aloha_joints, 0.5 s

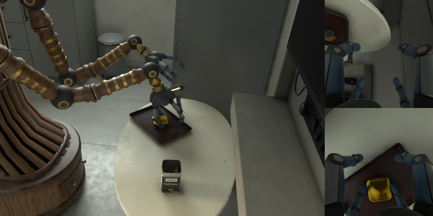R joints -44 34 20 75 -17 -86 148, 770 136 493, 37 6 -93, -53 -81 -27, 121, tips 0 -72 179, 72 0 179, 0 68 179, -69 1 179. L joints 12 8 12 113 32 -76 -80, 747 361 597, 79 -23 -57, -19 79 -58, 146, tips 0 83 179, 82 0 179, 0 -83 179, -83 0 179. Torso joints 44. Camera 871 -1165 1425, -9 82 -56, 99 13 3
[0.212, 0.144, 0.201, 1.971, 0.552, -1.330, -1.396, 0.75, 0.000, 0.083, 0.179, 0.082, 0.000, 0.179, 0.000, -0.083, 0.179, -0.083, 0.000, 0.179, -0.763, 0.598, 0.345, 1.308, -0.289, -1.495, 2.590, 0.62, 0.000, -0.072, 0.179, 0.072, 0.000, 0.179, 0.000, 0.068, 0.179, -0.069, 0.001, 0.179, 0.044]

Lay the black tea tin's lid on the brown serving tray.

[0.212, 0.144, 0.201, 1.971, 0.552, -1.330, -1.396, 0.75, 0.000, 0.083, 0.179, 0.083, 0.000, 0.179, 0.000, -0.083, 0.179, -0.083, 0.000, 0.179, -0.762, 0.598, 0.345, 1.307, -0.289, -1.495, 2.589, 0.55, 0.000, -0.073, 0.179, 0.073, 0.000, 0.179, -0.016, 0.053, 0.175, -0.054, 0.018, 0.175, 0.044]
